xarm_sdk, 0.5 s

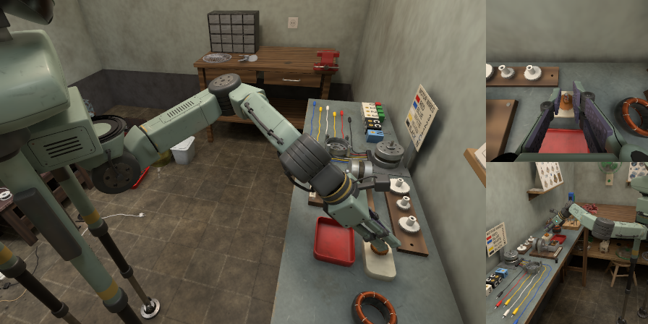R 644 -485 74, 48 -54 -69, -75 -66 0, 20. Base. Camera 243 -603 524, 41 67 -62, 84 -55 -4
arm.set_servo_cartesian([643.9, -484.9, 73.9, -179.8, -46.1, -48.7])
arm.set_gripper_position(141)
base.move(0.0, 0.0, 0.0)

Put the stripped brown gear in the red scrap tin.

arm.set_servo_cartesian([646.7, -473.2, 118.5, -179.8, -46.2, -49.2])
base.move(0.0, -0.1, 0.0)
